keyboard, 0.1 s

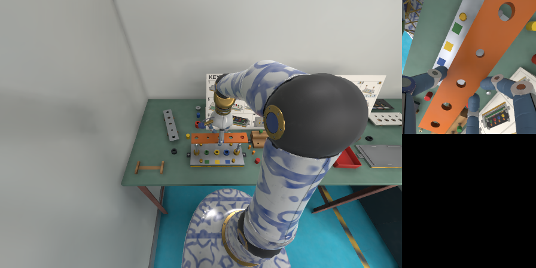R 80 534 409, 0 100 0, 0 0 100, 44, tips 0 -42 147, 16 18 142, -15 18 142. Base. Camera 687, 0 79 61, 100 0 0

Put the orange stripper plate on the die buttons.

> x15
